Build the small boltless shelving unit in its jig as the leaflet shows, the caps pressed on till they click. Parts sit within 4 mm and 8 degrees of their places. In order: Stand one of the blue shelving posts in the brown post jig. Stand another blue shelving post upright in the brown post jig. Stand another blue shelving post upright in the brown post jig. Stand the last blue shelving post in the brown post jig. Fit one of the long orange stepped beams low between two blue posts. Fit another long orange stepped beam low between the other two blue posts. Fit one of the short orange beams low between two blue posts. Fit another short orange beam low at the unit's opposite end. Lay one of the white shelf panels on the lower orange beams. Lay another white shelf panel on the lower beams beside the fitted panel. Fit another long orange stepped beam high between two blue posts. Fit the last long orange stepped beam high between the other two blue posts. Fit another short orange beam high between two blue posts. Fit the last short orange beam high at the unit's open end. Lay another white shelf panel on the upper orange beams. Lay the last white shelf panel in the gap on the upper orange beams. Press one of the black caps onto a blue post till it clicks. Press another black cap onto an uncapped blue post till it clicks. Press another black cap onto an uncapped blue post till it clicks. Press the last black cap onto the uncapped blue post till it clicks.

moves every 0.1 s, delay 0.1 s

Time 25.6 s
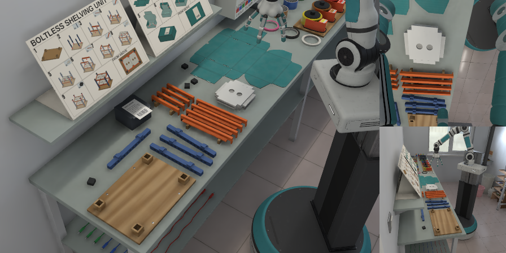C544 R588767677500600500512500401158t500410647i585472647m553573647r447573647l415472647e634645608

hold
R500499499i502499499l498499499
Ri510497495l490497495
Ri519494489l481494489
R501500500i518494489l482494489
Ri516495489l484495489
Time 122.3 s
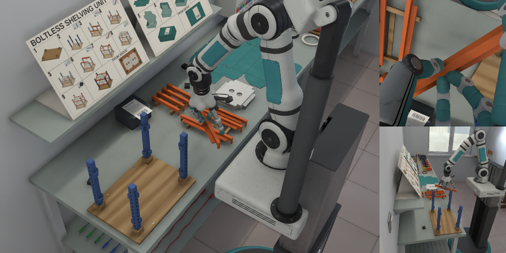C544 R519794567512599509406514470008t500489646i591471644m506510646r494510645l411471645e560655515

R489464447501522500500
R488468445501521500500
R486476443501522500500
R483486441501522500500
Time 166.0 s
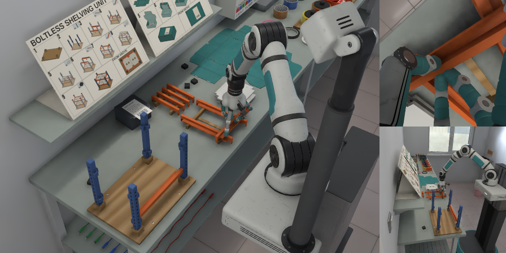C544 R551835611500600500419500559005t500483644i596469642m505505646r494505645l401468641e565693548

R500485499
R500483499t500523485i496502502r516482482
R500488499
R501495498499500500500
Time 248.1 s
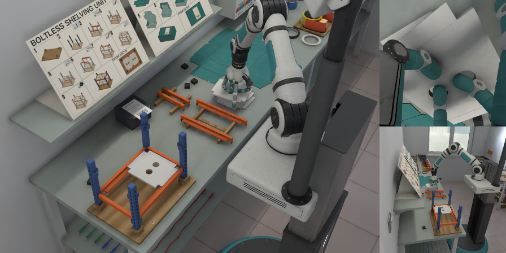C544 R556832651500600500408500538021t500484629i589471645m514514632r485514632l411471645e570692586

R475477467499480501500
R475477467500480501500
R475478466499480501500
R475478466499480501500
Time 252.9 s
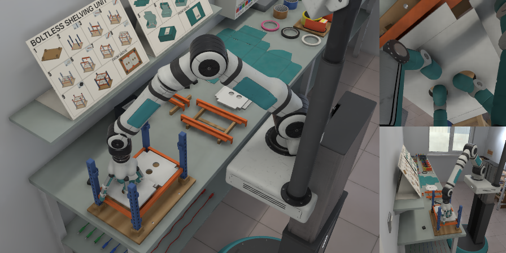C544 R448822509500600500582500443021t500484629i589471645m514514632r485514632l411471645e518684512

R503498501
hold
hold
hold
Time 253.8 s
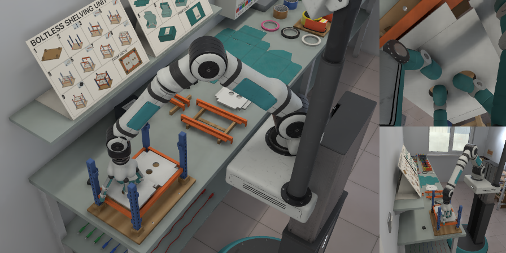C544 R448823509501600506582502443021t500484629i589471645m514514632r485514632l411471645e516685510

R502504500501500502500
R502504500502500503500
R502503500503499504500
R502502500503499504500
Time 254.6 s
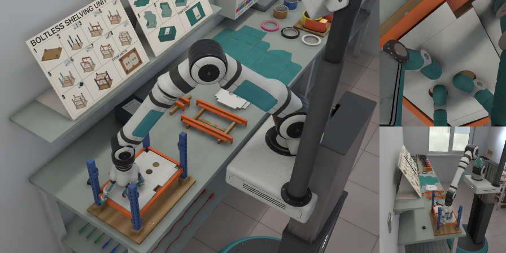C544 R448826510494599512582512444021t500484629i589471645m514514632r485514632l411471645e517685508

hold
hold
Rt500499501i502499499m496499498r504499498l497499499
R500499501t500492503i510496494m500505500r500504500l489496494
Rt500486504i516495490m504510501r496510501l481494488
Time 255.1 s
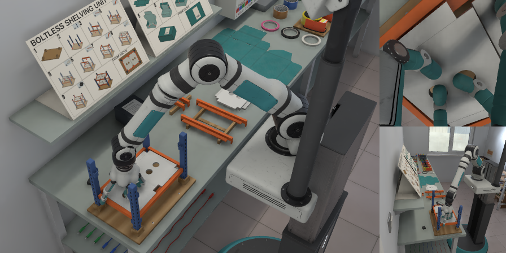C544 R448826509493599512582512444022t500484629i590471644m514514632r485514632l410471645e517685508

R500499501t500485504i518494488m505512502r495512502l483494489
R500498502i516495489m505510502r496510502l488496491
R499498502m503505501l492497493
R500497501
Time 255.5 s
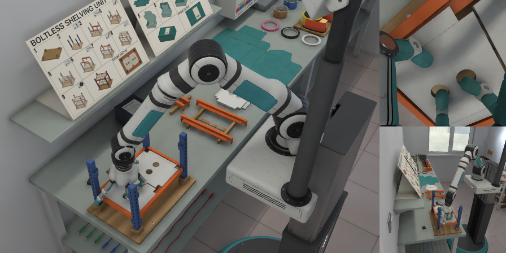C544 R447826510493599512582512444048t500468634i611464630m519526634r481526634l391465633e517685508

R501496501l496499496
R501494501
R501492500
R501488500
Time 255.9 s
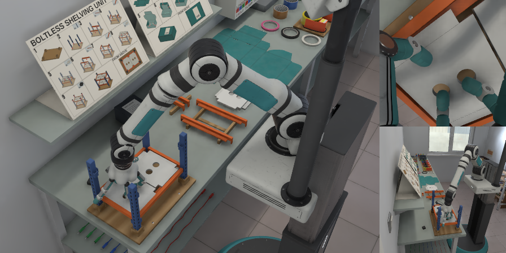C544 R447824510493599512582512444050t500467634i613463629m520526634r481527634l391465633e517684509

R502486500
R502484500
R501484500
R501489500
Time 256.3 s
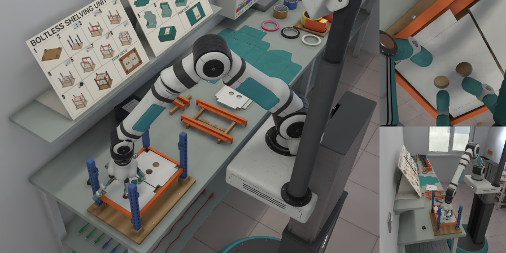C544 R447819510493599512582513444050t500467634i613463629m520526634r481527634l391465633e520682509

hold
hold
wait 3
R502499501
hold
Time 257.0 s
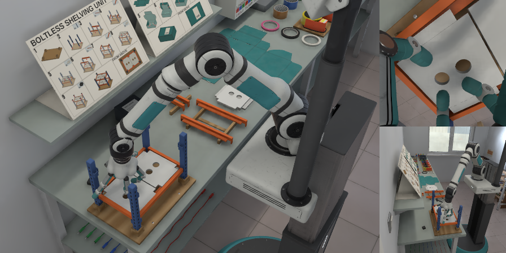C544 R447817510493599512582512444050t500467634i613463629m520526634r481527634l391465633e521680509

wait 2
Rt500497502m501502502r498502502
Rt500485510m508512510r491512510
Rt500468514m520529515r479528515
Rt500453511m529540511r471539511l498499498
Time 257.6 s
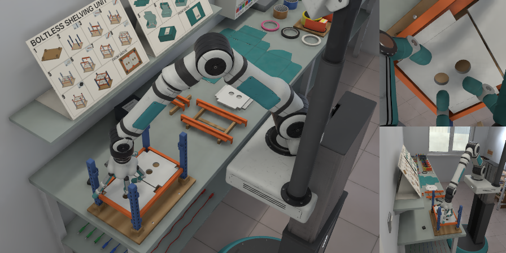C544 R447817510493599512582512444057t500463637i613463629m521529637r478530637l391465633e521680509

Rt500461504m526535503r475535503
Rt500476499
Rt500488497l496499496
hold
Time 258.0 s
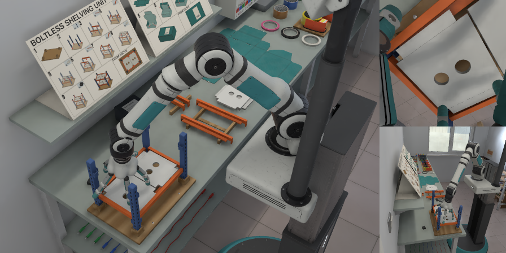C544 R447817510493599512582512444156t500416648i613463629m551570648r449570648l392465633e521680509

Rt500497499
Rl498499498
R502499501t500506500m499499499r501499499l496498496
R508495502499501500500t500510500m497496500r503496500
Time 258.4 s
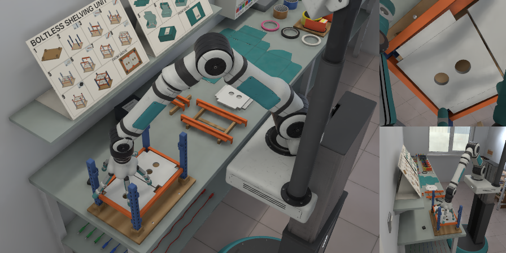C544 R447817510493599512582512444158t500410647i613463629m553573647r447573647l392465633e521680509

R514491505498503500500t500512500m495493500r505493500
R521486508497505501500t500510500m494492500r506492500
R525483510497507501500t500507500m494492500r506491500
R528480512496508500500t500505500m494492500r506492500
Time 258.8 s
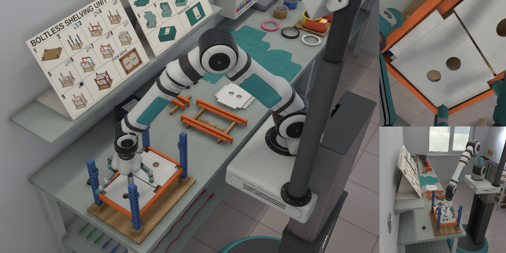C544 R452815512493599509579511440144t500423647i613463629m548566647r453566647l390464632e525676511

R528479514495508500500t500504500m494491500r506492500
R527478516495509500500t500504500m493491500r506492500
R527478516495510500500t500506500m493491500r506492500
R527478516495510499500t500507500m493491500r506492500
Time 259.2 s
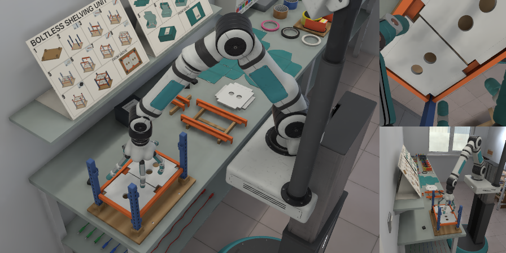C544 R465805519493600503570507429120t500430647i613463629m539554647r461555647l390464632e539665516

R527478516495510499500t500507500m493491500r506491500
R526479516495510499500t500507500m493491500r506491500
R527479516495511499500t500508500m493491500r506491500
R527479516495511499500t500508500m493490500r507491500
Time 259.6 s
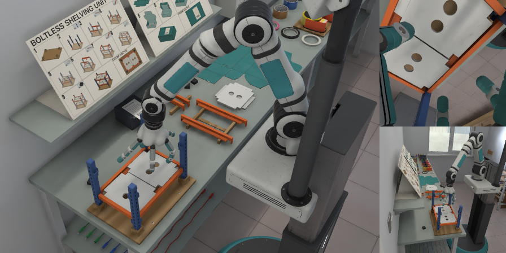C544 R475796525494600496558500418098t500438647i613463629m531544647r467545647l390464631e551659519

R528479516495511499500t500508500m493490500r507491500
R528480516496511500500t500508500m493490500r507490500
R529481517496512500500t500510500m493490500r507490500
R528483520495513499500t500511500m493490500r507490500
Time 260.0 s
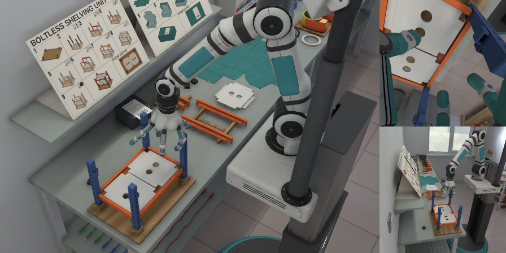C544 R485788531493599491545495411076t500447647i613463629m524534647r474536647l390464631e562656520

R526485523495513499500t500511499m493490499r507490499
R522487527496512500500t500511499m493490499r507490499
R518490530497512500500t500511500m494491500r507490500
R516496532498512499500t500511501m500492500r503496500
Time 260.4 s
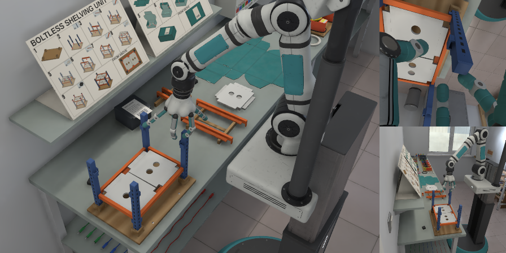C544 R496781542490598485525488404048t500462646i613463629m510528647r483523647l390464631e574653520

R515503535499512499500t500511500m505486499r503496499
R515509536499511499500t500511500r502497500
R517517539500509498500t500502499m509470497r502498499l498500498
R516526536501508498500t500503498i498501502m506476497r504495498l499500499
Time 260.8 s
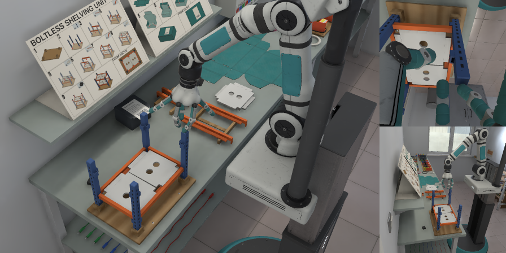C544 R502782554488598483506483402034t500476647i613463629m508527648r487518647l390464631e571654524

R510524528502508498500t500506496i495502505m497488495r506492496l502501502
R510524523502508498500t500500501i500500499m501499500r500500501l497499497
R511524522501509498500t500501502i502499498
R512524524501509498500t500500502i503499497
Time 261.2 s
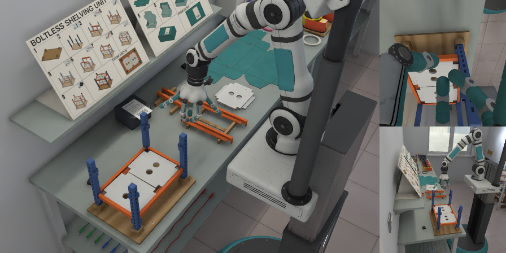C544 R506793567488598485493484402021t500478645i610464632m510513645r490513645l391464633e565657533

R513525524501509498500t500499500m501501501r499501500
R513525524501509498500t500504498i498501502m498497499r502497498l498500498
R512525524500509498500t500502500i501500500m500501500r499500500l496499496
R512525523500509498500r499501501
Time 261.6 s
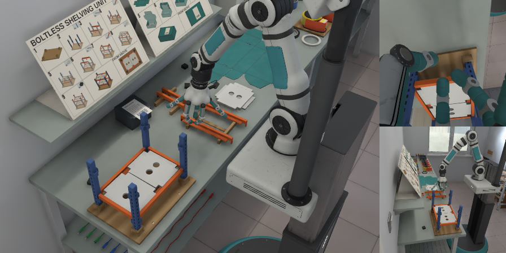C544 R511803576489598486481485403024t500478646i612464629m511515646r489515646l390464632e560660540

R512525523501509498500r499502501l496499496
R512524523501508498500l496499496
R512524523500508498500
R512525523500509498500
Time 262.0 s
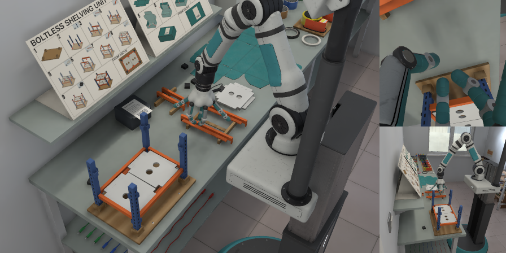C544 R516815588491599488467485407024t500480646i612464630m511516646r488516647l390465632e555668554

R512525523501509498500
R511525523501509498500
R511524522501509498500
R510522520501508498500
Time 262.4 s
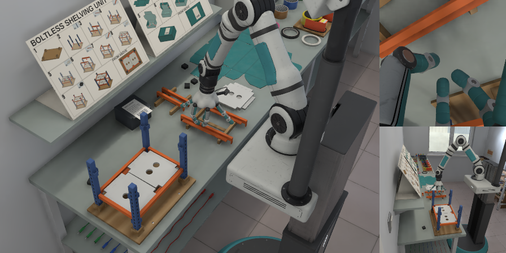C544 R520826598492599489454486412024t500480646i612464630m511516646r488516647l389464631e552676565

R509519517501506499500
R507515513500505499500
R506510510500504499500
R503505505
